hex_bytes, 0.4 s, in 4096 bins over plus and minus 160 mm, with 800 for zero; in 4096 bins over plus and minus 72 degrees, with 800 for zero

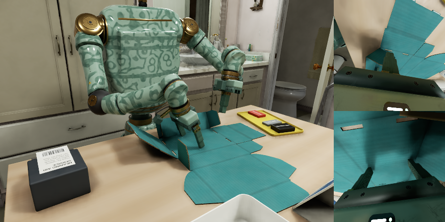R 88 354 722, 33 92 20, -52 0 86, 99. L 224 288 842, -17 96 -22, 51 -10 -85, 0. Base. Camera 372, 0 33 94, 100 0 0

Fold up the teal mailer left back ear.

8008008008008008001A193BAB27EB8008047DBFFE800800800
